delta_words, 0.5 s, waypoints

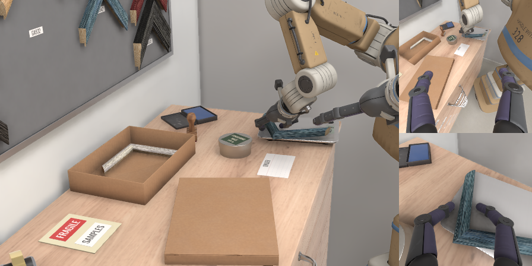R 188 572 1393, -16 64 75, 98 0 20, 41, tips 0 -29 146, 0 29 147. L 273 353 883, -17 56 81, 98 5 17, 126, tips 0 75 146, 0 -74 147. Camera 605, -1 39 92, 100 3 0

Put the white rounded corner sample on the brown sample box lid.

R left 2 up 46 near 1 open 8t500494500i500506500 L near 1 tipaway 0
